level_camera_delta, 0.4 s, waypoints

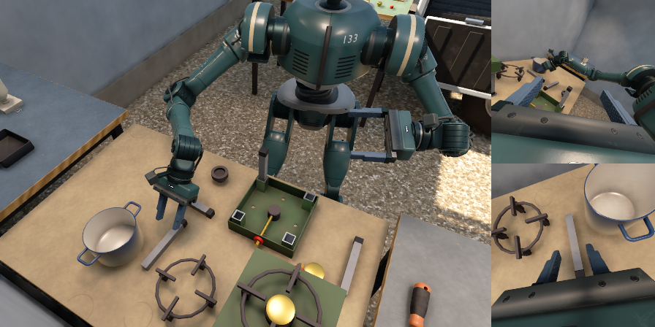R -219 720 447, -30 81 -50, -85 1 52, 48. L 248 497 540, -98 7 16, 14 -22 97, 110. Base. Camera 803, -1 74 67, 100 2 0

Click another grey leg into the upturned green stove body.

R488566479501500499500 B500500500
